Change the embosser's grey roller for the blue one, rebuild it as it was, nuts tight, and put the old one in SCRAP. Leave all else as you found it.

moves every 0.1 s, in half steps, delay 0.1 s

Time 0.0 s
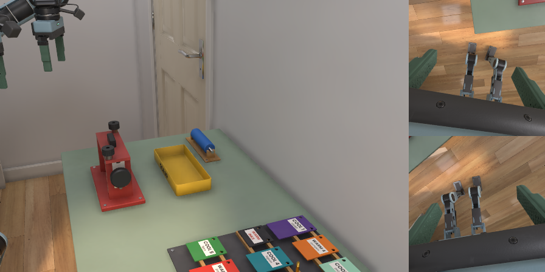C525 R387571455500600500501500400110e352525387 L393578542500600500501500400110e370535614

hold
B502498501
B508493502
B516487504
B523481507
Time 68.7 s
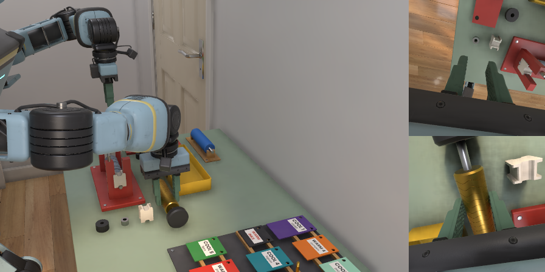C525 R478643465503600496407501463035e443570399 L429608543500600500535501406028e389558607

hold
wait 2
R500500500500500500514
hold
R500502500500500500500
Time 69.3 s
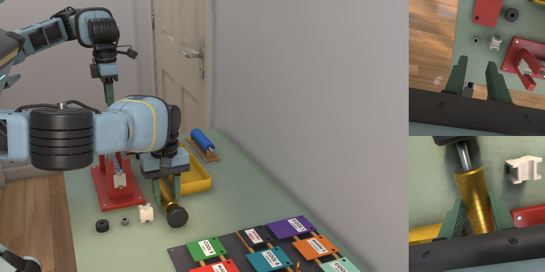C525 R478643465502600496407501463044e443570399 L429608543500600500535501406028e389558607

R500502500
hold
R497490500 L502500489
R497474500 L503498478
R496442501498494501500 L505496464
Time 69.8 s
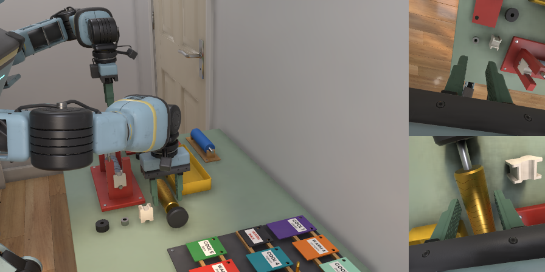C525 R478642465502600496407501463049e443570399 L430608542500600500535500406028e389558607

R492412503500486503500 L507496452
R473404507501460502500 L507494442
R451416511501426504480 L508492434
R436436515501404504500 L510492426e556480451
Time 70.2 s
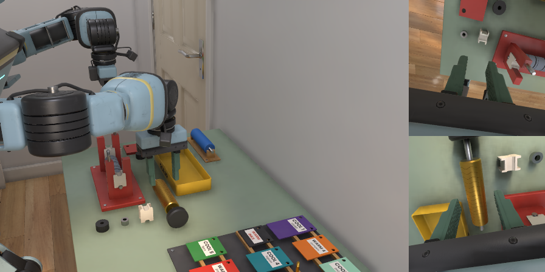C525 R475626465502600496413500450049e443562397 L431607532500600501535501406028e398557601

R431454518501398504500 L510494426
R430462520501394504500e496480495 L509498431
R431464518501396504500e497484500 L507502442
R438468516502406503500e498484501 L505508456
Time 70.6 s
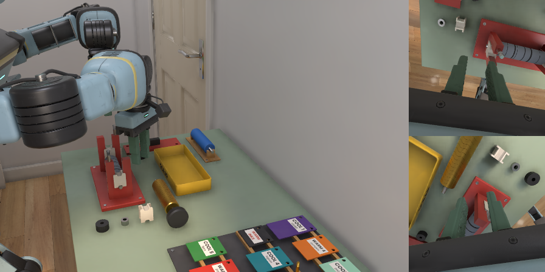C525 R461615469502600498470498405029e442557395 L433606517500600501535501406028e409553589

R447474512501418502500e500490503 L505512466
R462482509501440502500e500496503 L505516479
R475488506501462502500 L503516490
R486494505501480502500 L500512497
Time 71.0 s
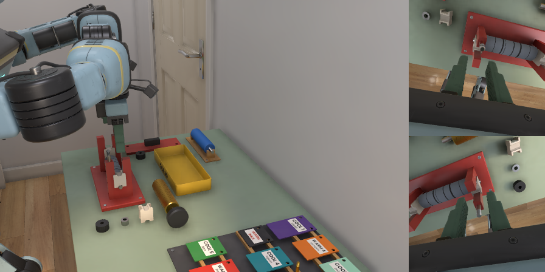C525 R450609472501600499529499404029e441554395 L434608509500600501535501406028e415553583

hold
R500500500
L500500500
L500502500
R500514500 L500514500
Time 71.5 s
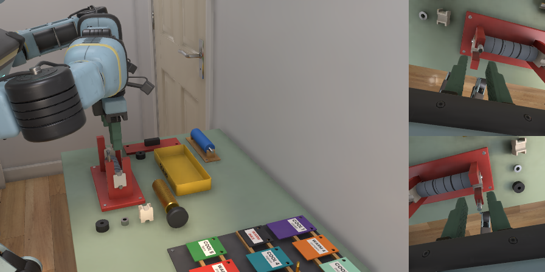C525 R448608472500600500537500407029e441554395 L434609509500600501535501406028e415554583

R500530500 L500530500
R500550500 L500550500
R500564500 L500564500
R497570500 L500568500
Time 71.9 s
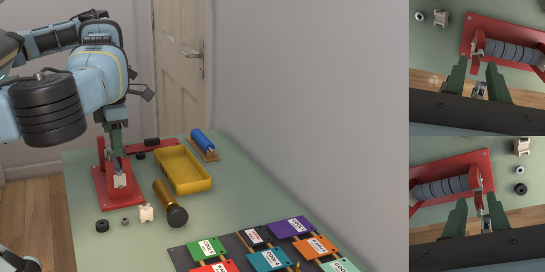C525 R448614472500600500537500407029e442557395 L434615509500600501535501406028e416558583

R499564498 L500562500e505528496
R500548500 L500548500
R500534500500500500485 L500534500500500500486
R498516501 L500518500
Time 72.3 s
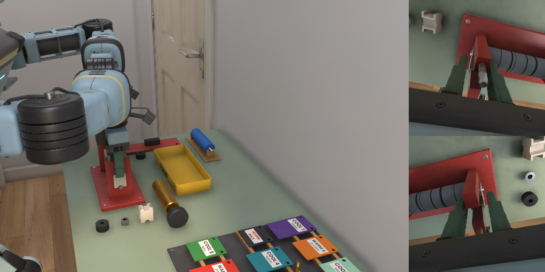C525 R448628472500600500537500407029e443565395 L434629509500600501535501406028e417564583

hold
hold
hold
R500488500 L498492501
R500470500 L498476501
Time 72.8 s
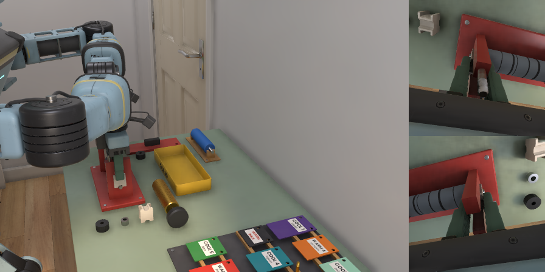C525 R448629472500600500537500407020e443566395 L434630509500600501535501406020e417565583

R500442500 L500452500
R500418500e495450496 L500434500
R502396499 L500420500e492452503
R502384499 L500412500
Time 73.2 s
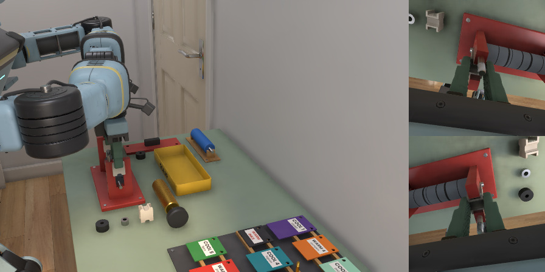C525 R448618472500600500537500407020e442560395 L434622509500600501535501406020e416561583

R504388495 L498418501
R505404486 L495434504
R513436468 L494456509
R522478449 L490482517
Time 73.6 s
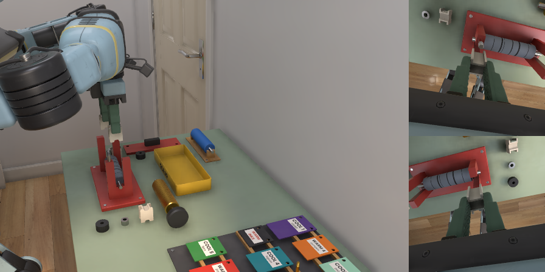C525 R448593470500600500537500407020e439547392 L434603509500600501535501406020e414551584

R527526433 L483514528
R531562425 L477536537
R532582422e485542429 L472558546
R529588421 L468570551
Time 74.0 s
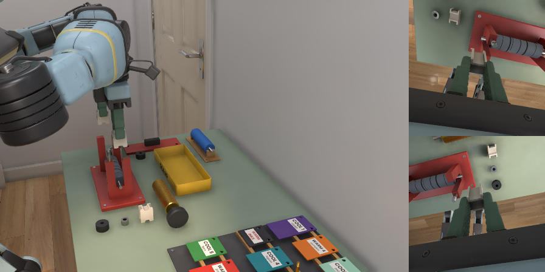C525 R455600455500600500537500407020e437554378 L430607516500600501535501406020e408556591

R528586424 L468578551e457538547
R528588424 L469582548
R526594434 L476584538
R519596451499500498500 L485582526
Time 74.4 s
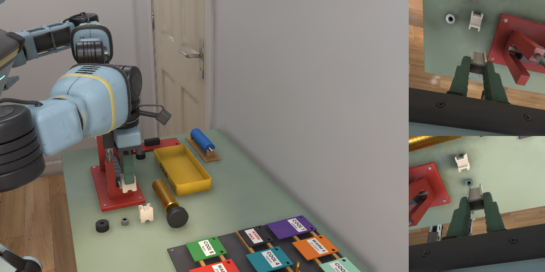C525 R460617441500600500537500407020e433562368 L423622525500600501535501406020e402562599

R510590473e493536488 L491574514
R503576490 L496560505
R500554500 L500544500
R498536501 L502532499
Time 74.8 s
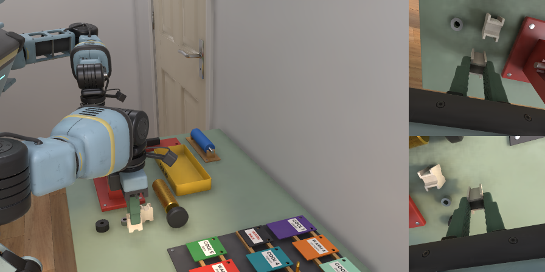C525 R463638434500600499537499407020e431572364 L421639529500600501535501406020e399572601

R500518500 L500516500
hold
R500504500
L500506500
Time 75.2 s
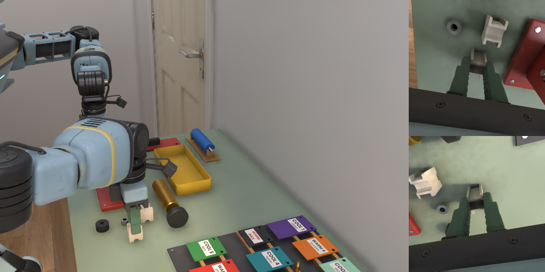C525 R463641434500600499537499407020e431573365 L421641529500600501535501406020e399573601

R500500500 L500500500
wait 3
R500500500500500500510 L500500500500500500510
R500500500500500500509 L500500500500500500509
hold
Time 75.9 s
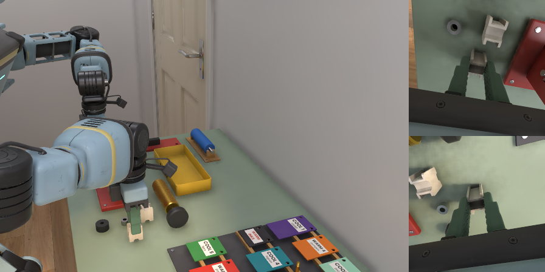C525 R463641434501600499537499407029e431573364 L421641529500600501535501406029e399573601

hold
hold
R500496500 L500490500
R500488500 L500474500
R500476500 L500448497500502500500
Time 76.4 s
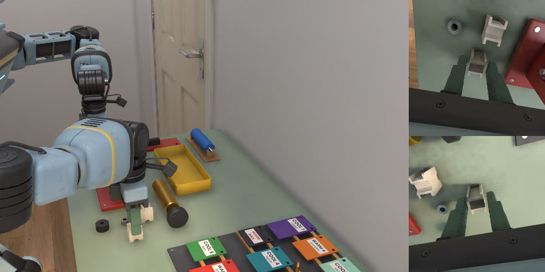C525 R463640434500600500537499407029e431573364 L421640529500600501535501406029e399572601

R500468500 L502418496500504500500
R500458500 L508400484500520500500
R500450500 L518396467500540500519e528444474
R503444500 L528406447500566500500e549444451
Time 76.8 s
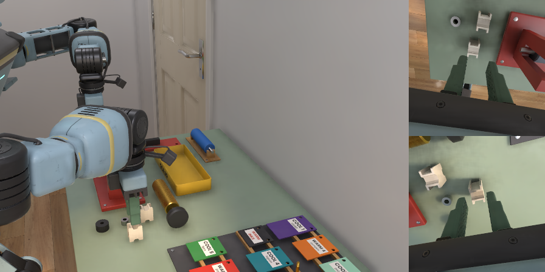C525 R463632434501600499537499407029e431570364 L422622527500600500525500403029e400565601

R503440500 L536422428501588502500e564456435
R501440502e500480503 L541444417501600502500e567472423
R500440500e498472501 L544464415500604500500e562484419
R498448501e498472501 L544480418500602500500e555496419
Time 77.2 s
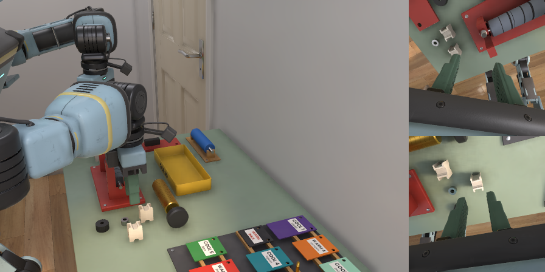C525 R463620434501600500537499407029e431565364 L430607511500600501462501408048e412556588

R501452502501500502500e498474501 L542484419500600500500e552498419
R500462500 L536502431500586500500
R500470500 L528528447499568498500
R500476500 L516540468499542498500
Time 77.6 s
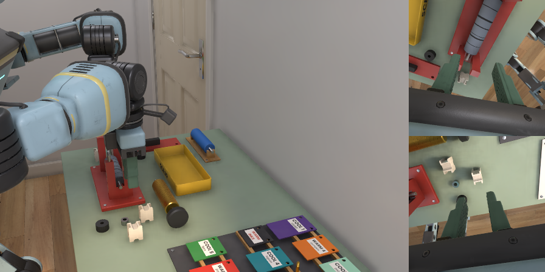C525 R463609434500600500537500407029e430559364 L439607494500600501410500457048e424557569

R501480502 L508536487500518500500
R500488500 L502522496500506500500
L500510500
R500500500
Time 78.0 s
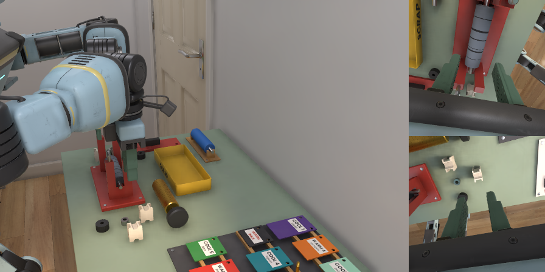C525 R463607434500600500537500407029e430558364 L440612492500600501406500465048e425560567

hold
hold
R500500500 L500512500
L500530500
L502556499
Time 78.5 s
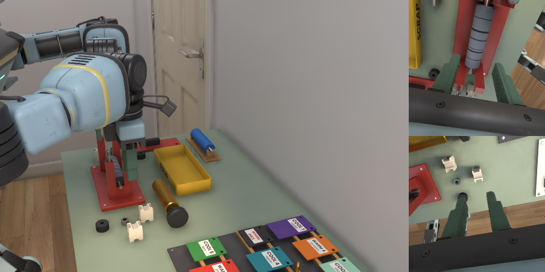C525 R463607434500600500537500407029e430558364 L440613493500600501406500465048e425561567

L502580499e503540500
L502588499e501542502
L500578500e500540503
L500560500499500498500e500532497
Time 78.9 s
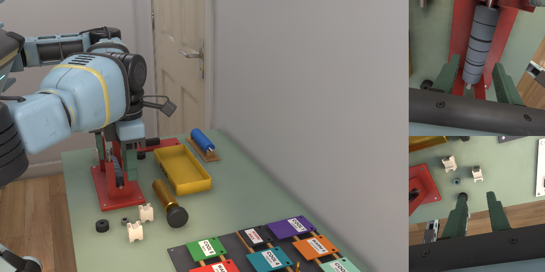C525 R463607434500600500537500407029e430558364 L440629492500600501406500465048e426569567

L499542498499500498481
L500522500
L500508500
hold
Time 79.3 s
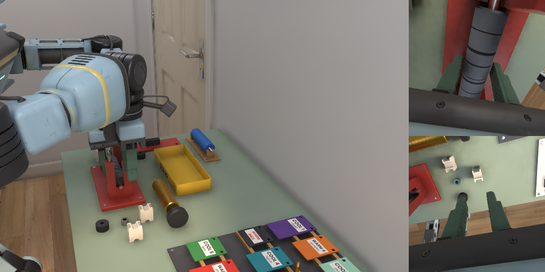C525 R463607434500600500537500407029e430558364 L440638492500600500406500465036e426574567

hold
L500492500500500500493
L500474500500498500504
L500446500
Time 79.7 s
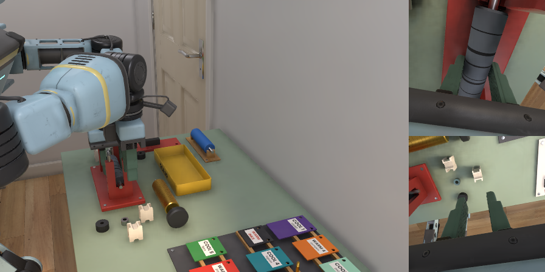C525 R463607434500600500537500407029e430558364 L440637492500600501406501465035e426574567

L500422500500500500500
L500400500e498444501
L500388500e496434501
L503392500
